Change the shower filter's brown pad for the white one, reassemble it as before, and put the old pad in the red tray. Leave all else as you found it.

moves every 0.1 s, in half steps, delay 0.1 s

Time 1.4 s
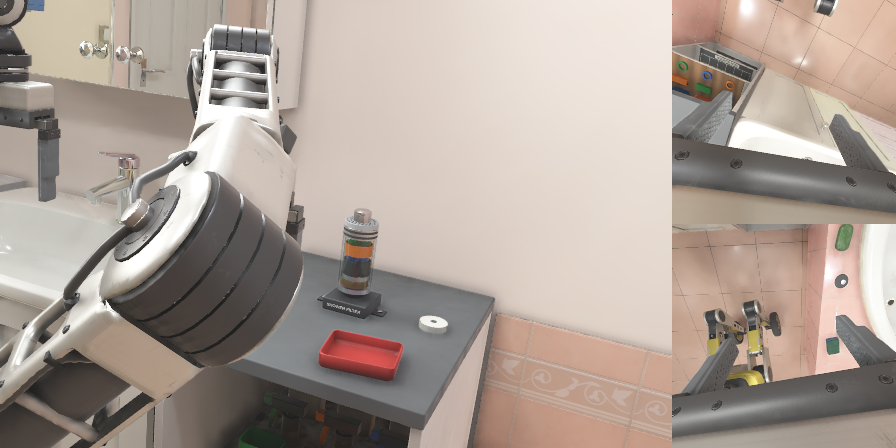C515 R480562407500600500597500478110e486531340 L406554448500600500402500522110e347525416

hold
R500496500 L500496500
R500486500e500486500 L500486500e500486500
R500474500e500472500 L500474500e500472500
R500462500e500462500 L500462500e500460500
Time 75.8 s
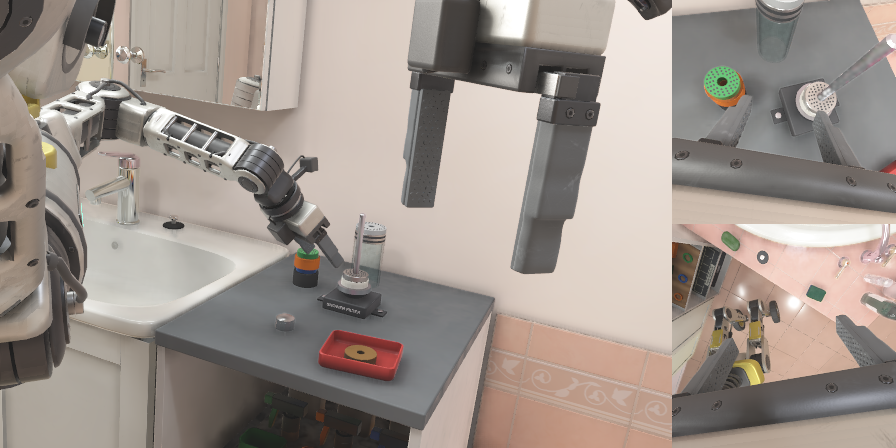C515 R522524345500600500536500407110e469493302 L503591531551574544565500424069e407539528

L450508546497486503500
L472512531497490503500
L490508518
hold
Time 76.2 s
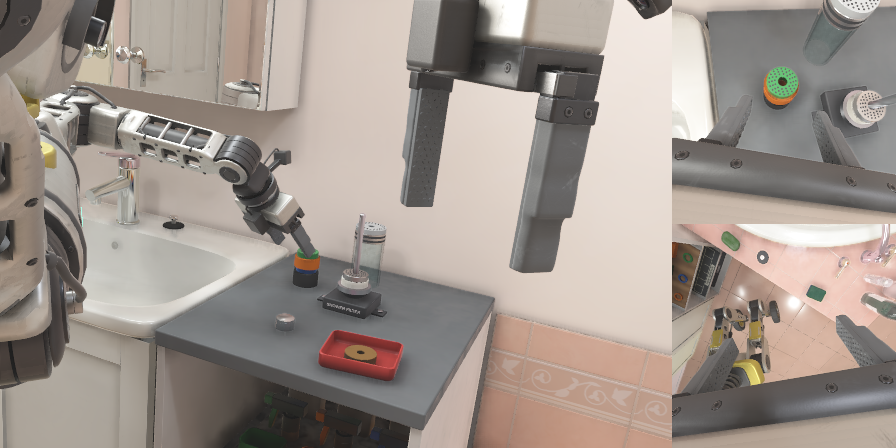C515 R521524345500600500536500407110e469494302 L492593540545576547572500431069e396543527

L500500500
hold
L503504500
L509514508
L516530518
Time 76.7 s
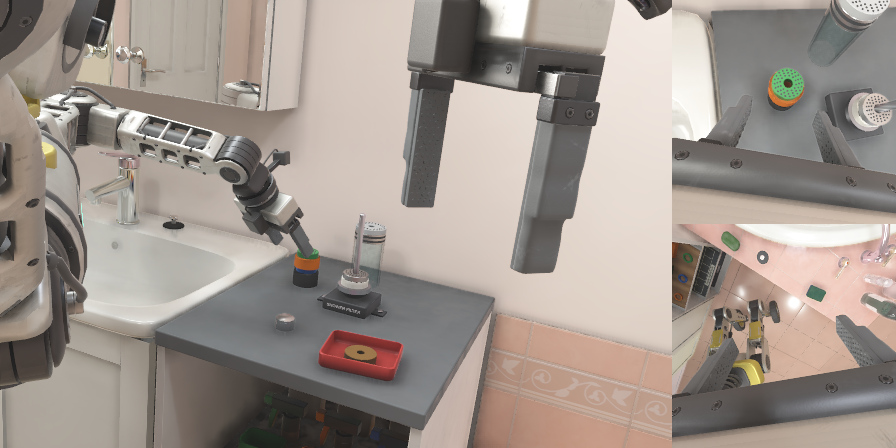C515 R522524345500600500536500407110e469494302 L491593541544577547573500431069e396543527

L527550530e534492504
L536562538e547490505
L533556535e545498503
L522540523e530510503
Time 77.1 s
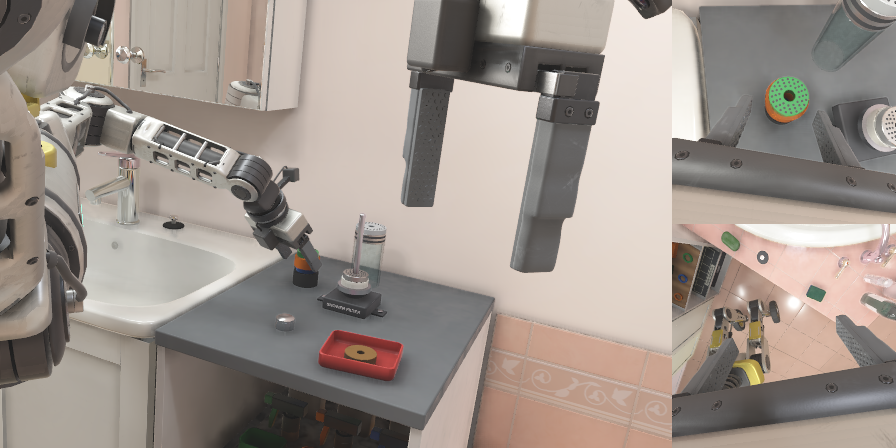C515 R522524345500600500536500407110e469493302 L497602547544577547573500431069e403542528

L511520512e516508501
Le504506501
hold
hold
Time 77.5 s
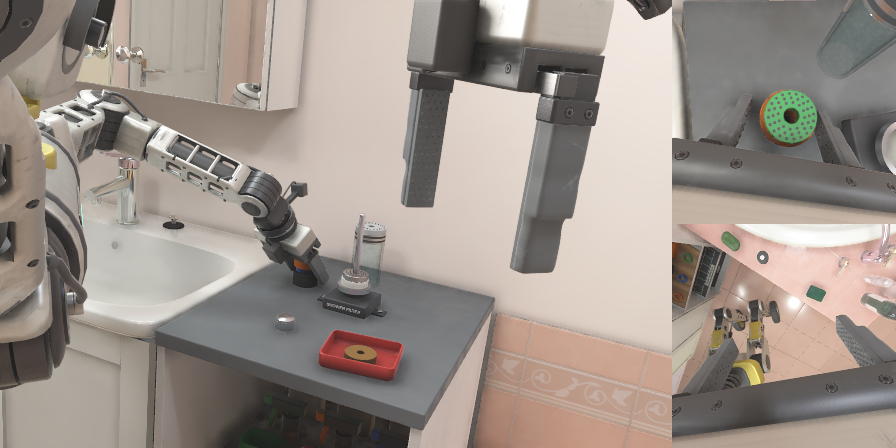C515 R522524345500600500536500407110e469493302 L500608550544577547573500431069e407543528

hold
L500500500500500500472
hold
hold
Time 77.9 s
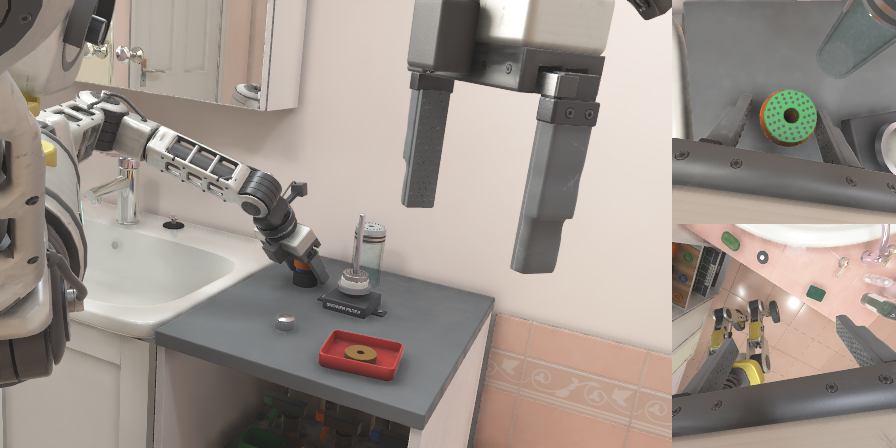C515 R522524345500600500536500407110e469493301 L500608550544577547573500431067e407543528

hold
hold
L501500499500500500494
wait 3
L500482500
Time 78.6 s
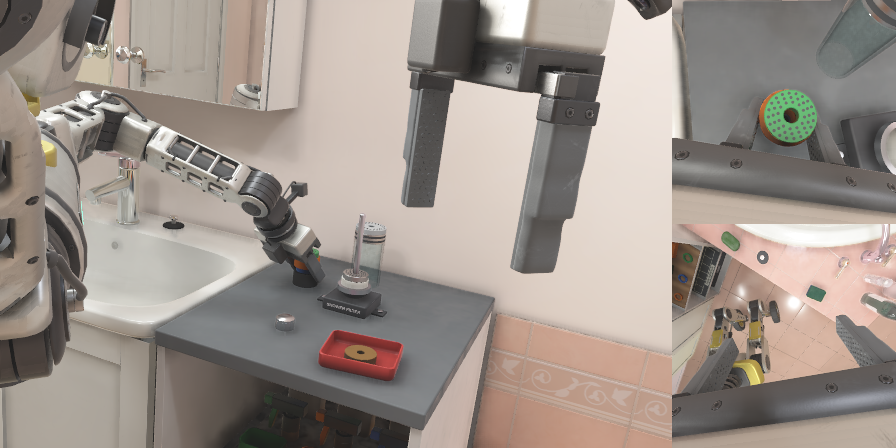C515 R522524345500600500536500407110e469493301 L500608550544577547573500431046e407543528

L500458500500502500500
L501428499500506500500
L504406496500508500500
L511394488500510500500
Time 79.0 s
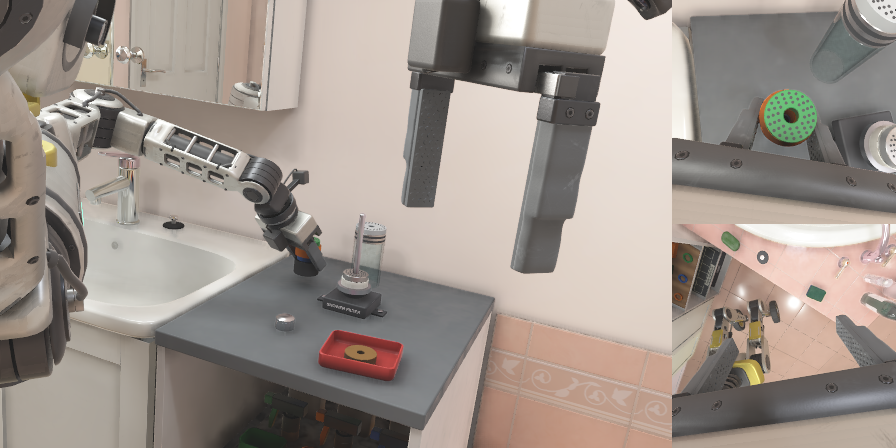C515 R522524345500600500536500407110e469493301 L500600550545577546571500430046e405542528

L519392479500512500500
L531398469500512500500e521468498
L542406457500512500500e535462497
L553418445500512500500e549456493
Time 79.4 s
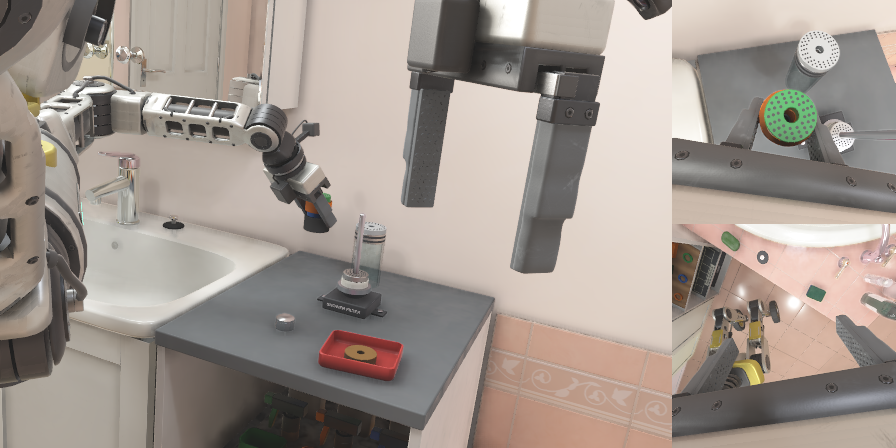C515 R522524345500600500536500407110e469493302 L504578546549577542565500424046e405538528

L559434438500512500500
L563450436500512500500
L559468440500510500500
L540494458500508500500
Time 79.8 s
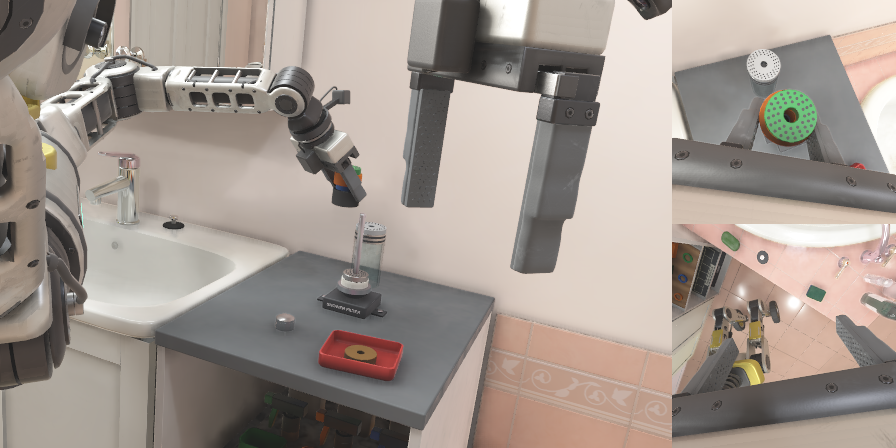C515 R522524345500600500536500407110e469494302 L516563533552577537558500419046e417529526

L521512476
L508514491
L503506497501502499500
hold
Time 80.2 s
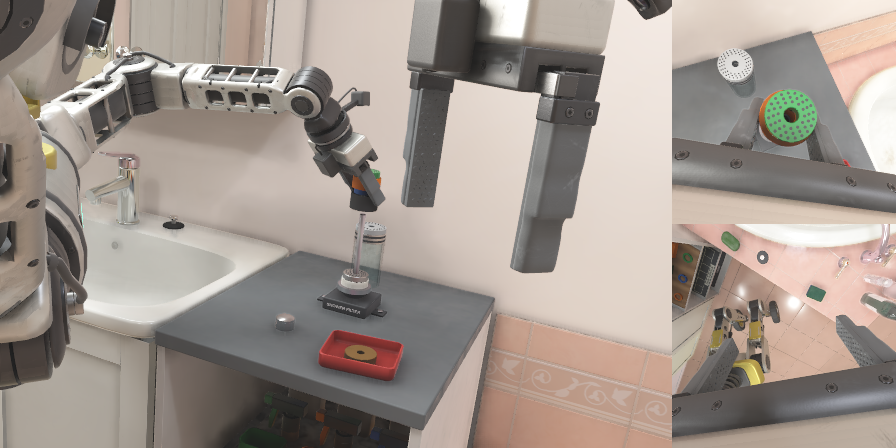C515 R522524345500600500536500407110e469494302 L522563527553577536556500417046e423527525

hold
hold
hold
L500510500
L500522500
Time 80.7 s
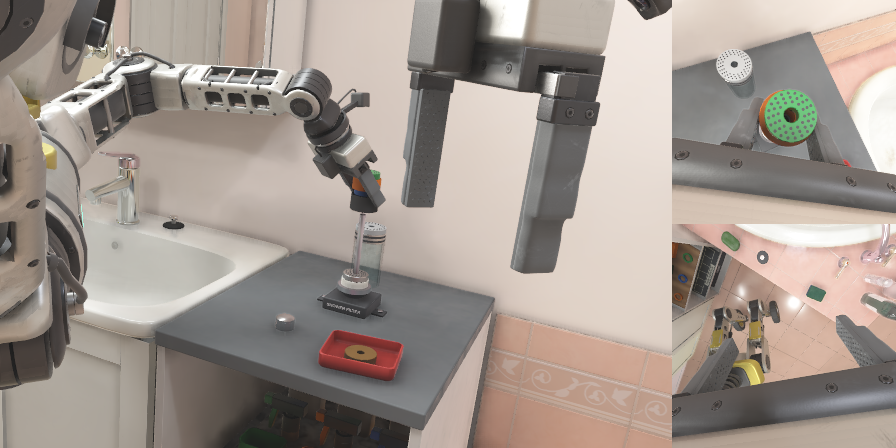C515 R522524345500600500536500407110e469494302 L522564527554576536555500416046e422528525

L500532500
L500532500
L499532499
L499534499
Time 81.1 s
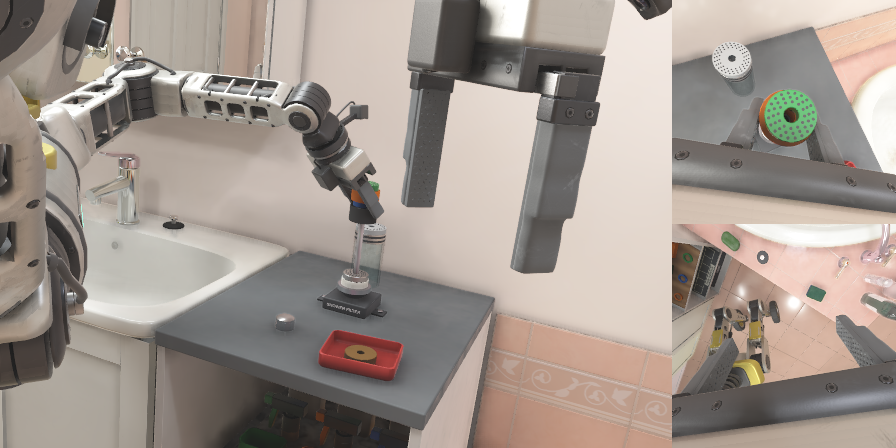C515 R522524345500600500536500407110e469494302 L522569527554576536555500416046e422530525

L500542500
L500550500
L500556500e500512503
L500558500e504510501
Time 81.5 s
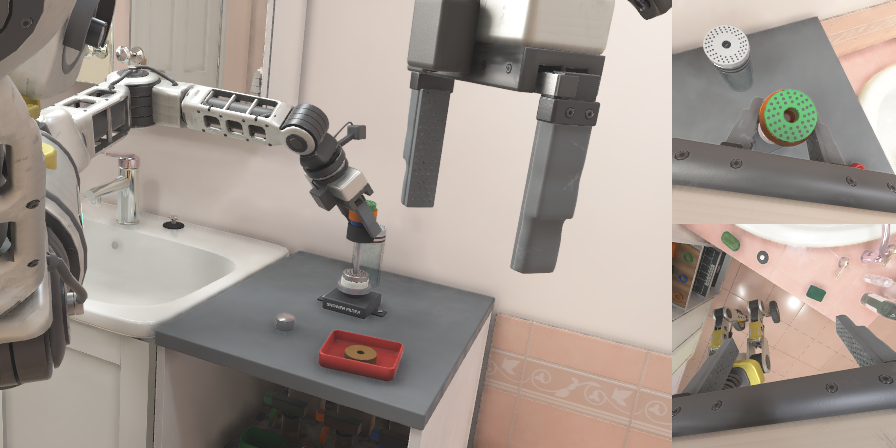C515 R522524345500600500536500407110e469494302 L522578527554576536555500416046e423533526

L500552500
L500544500
L499532499
L500522500
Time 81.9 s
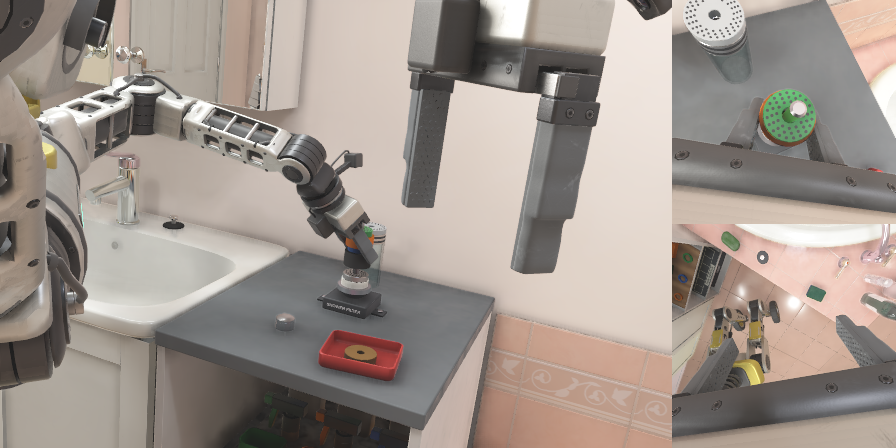C515 R522524345500600500536500407110e469494302 L522589527554576536555500416046e424535526

L500512500
L500504500
L499504499499500501500
hold
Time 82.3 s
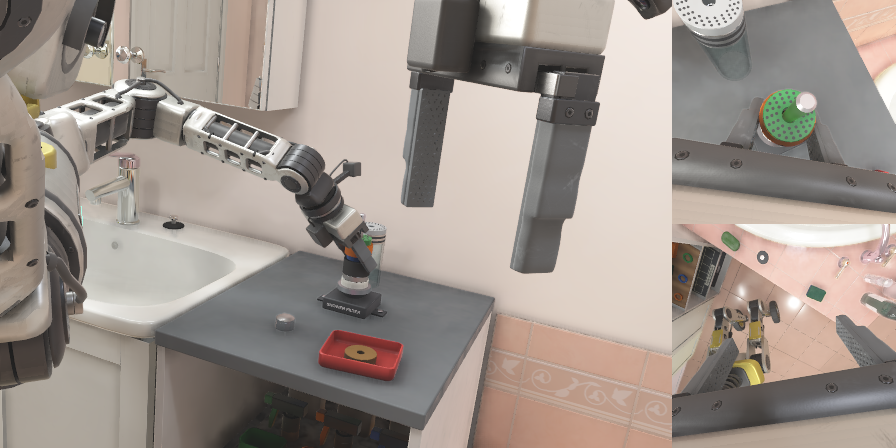C515 R522524345500600500536500407110e469494302 L522592527554576536555500416046e424536526

hold
L500504500500500500523
hold
hold
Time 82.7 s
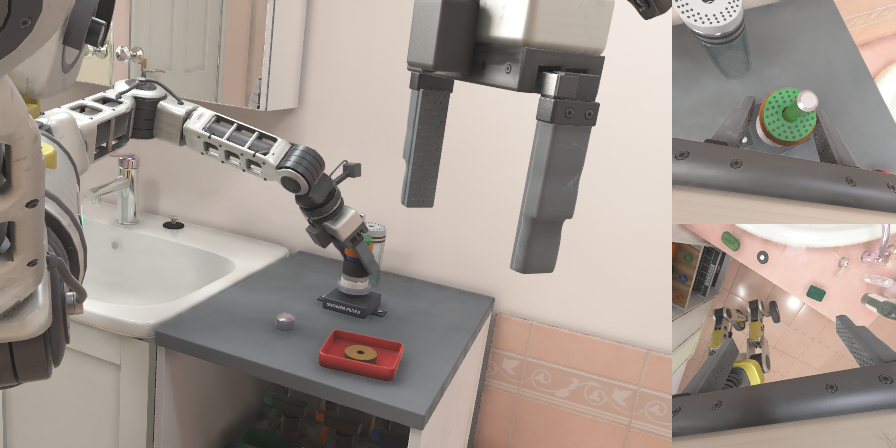C515 R522524345500600500536500407110e469494302 L522593527554576535555500416069e424537526

hold
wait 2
L500484500499500501500
L499464501499498501506
L499438501497496503500
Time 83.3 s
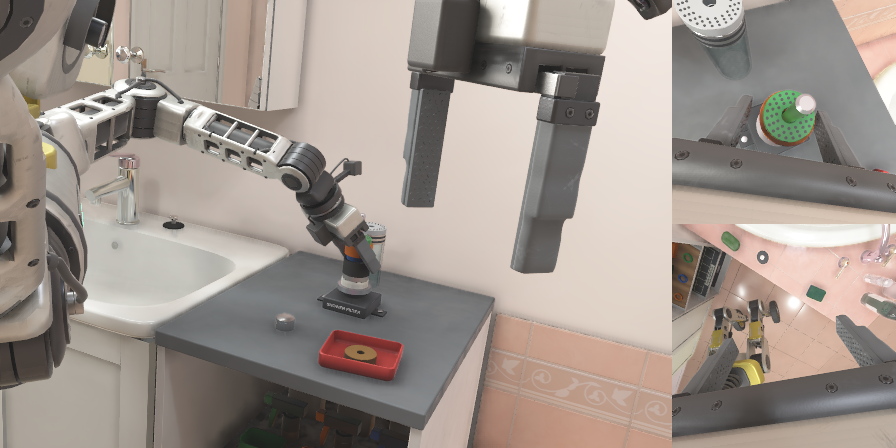C515 R522524345500600500536500407110e469494302 L522591527553577535555500416071e424536526

L499422507496494507504
L500420521495492509500
L500436538493490510500
L502468561492490509500
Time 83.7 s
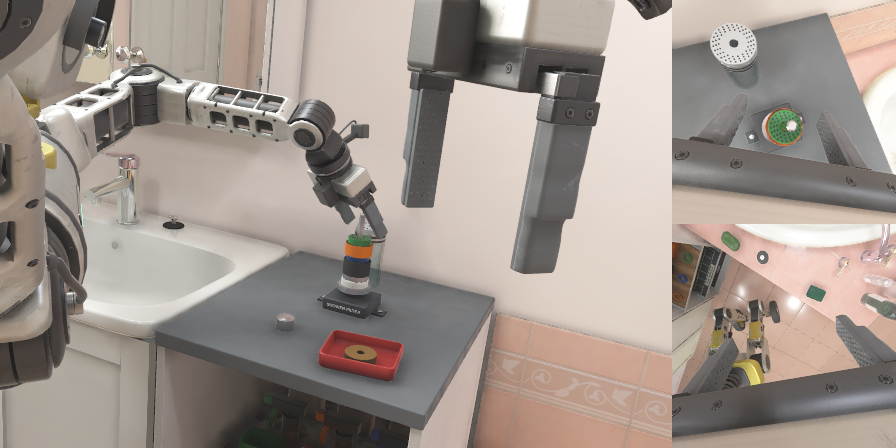C515 R522524345500600500536500407110e469494302 L522575530548580535559500419079e424531525

L502498578492492509500e514496496
L503522586495492509500e517502496
L504534582496492507500
L503536559496494504500
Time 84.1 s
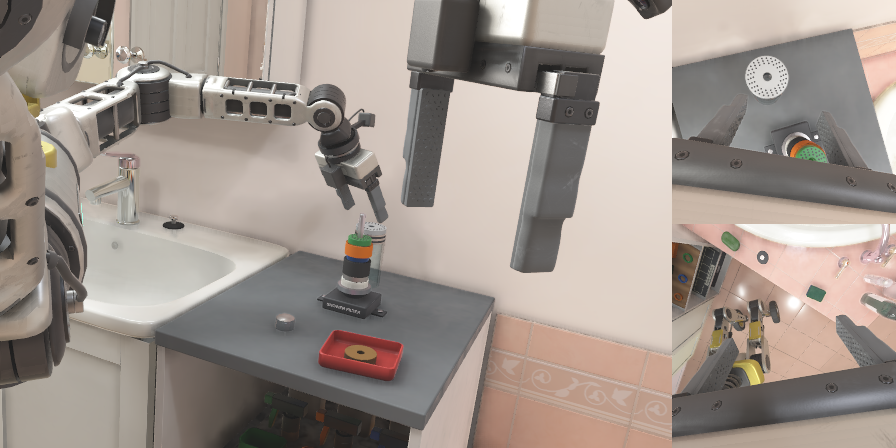C515 R522524345500600500536500407110e469493302 L522576546540585534564500423079e427530524

L503528535497496503500
L501516517
hold
hold
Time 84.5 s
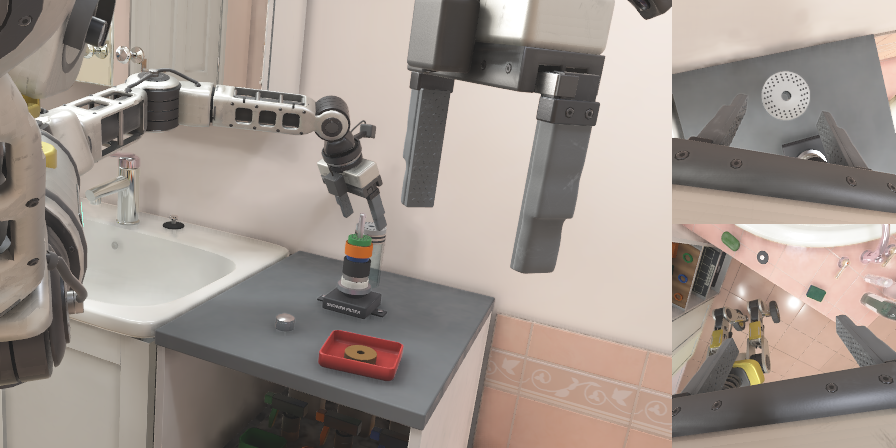C515 R522524345500600500536500407110e469493302 L523581553537587533566500425079e431533524

hold
L504512504
L510526509
L521546516
L525554520
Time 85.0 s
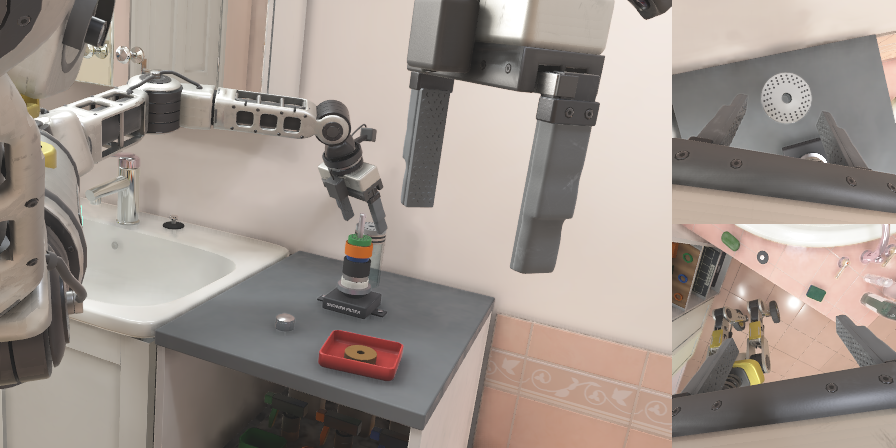C515 R522524345500600500536500407110e469493302 L524583554538587533566500425079e432534524

L521550519
L515534513
L507516507
hold
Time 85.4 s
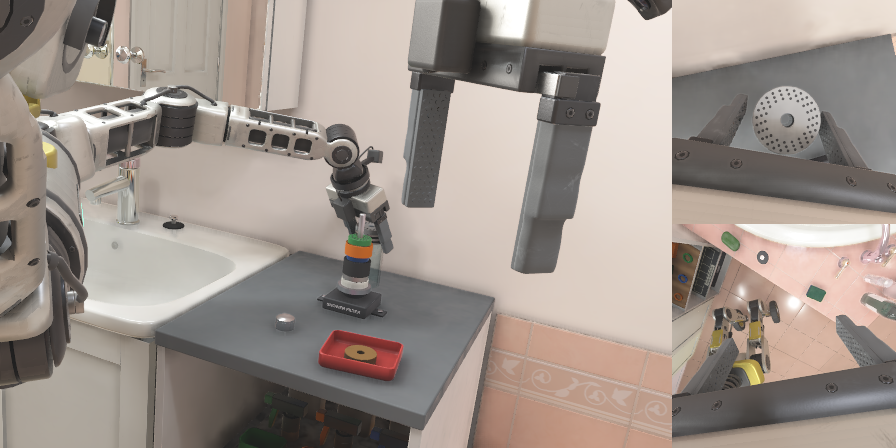C515 R522524345500600500536500407110e469493302 L528593558537587533566500425079e438538522

L500500500
hold
L500500500500500500474
hold
hold
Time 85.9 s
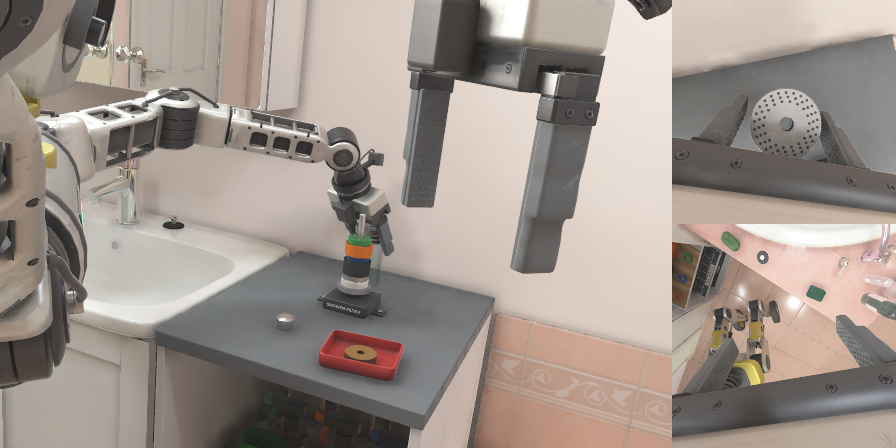C515 R522524345500600500536500407110e469493302 L528594558538587533566500425061e438539522

hold
hold
L500500500500500500495
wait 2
L500482500
L500458500
L500426497500504500500e497470497
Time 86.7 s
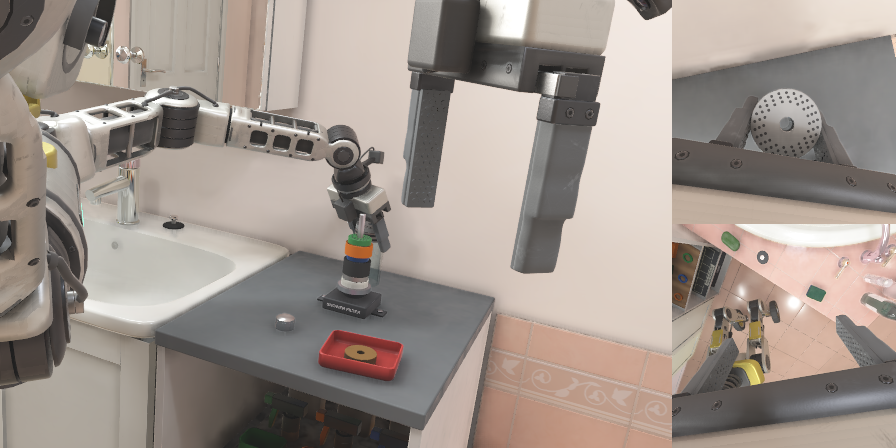C515 R522524345500600500536500407110e469493302 L528591558538587533566500425057e438538522

L498404493500506500500e494458495
L498392485500506500500e493456493
L496392472500506500500e493458493
L492398455500508500500e487460494
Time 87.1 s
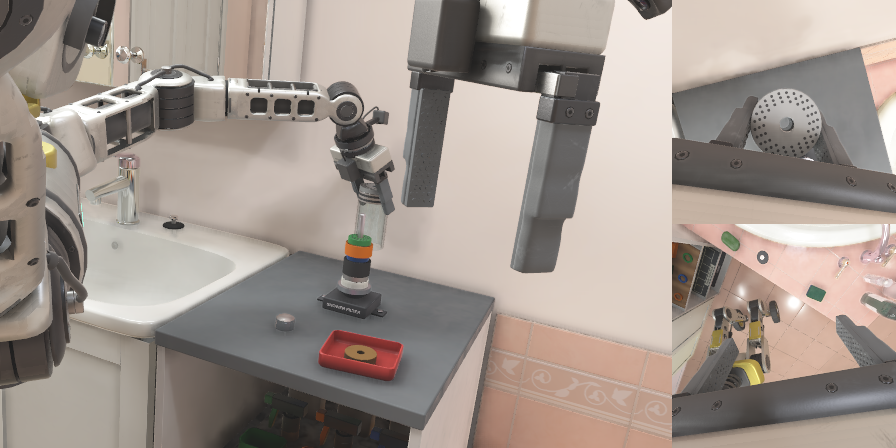C515 R522524345500600500536500407110e469493302 L528571556539587532563500422057e437531521

L489406441500508500500e481462494
L484420426500508500500e481466497
L482434416499508501500e479470497
L482452413499506501500e481476497
